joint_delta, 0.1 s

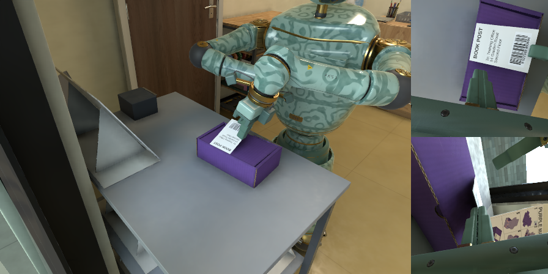R joints 101 14 -103 125 66 -138 70, 537 -17 114, 94 0 -35, 35 -1 94, 0. L joints 106 18 -77 69 130 -105 -5, 626 43 139, 1 -32 -95, -100 1 -1, 0. Torso joints 191. Base. Camera 1149 375 534, -62 -55 -55, -67 75 0

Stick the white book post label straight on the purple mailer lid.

R485493476499487485526500 L487472496486476519500500 B500500500
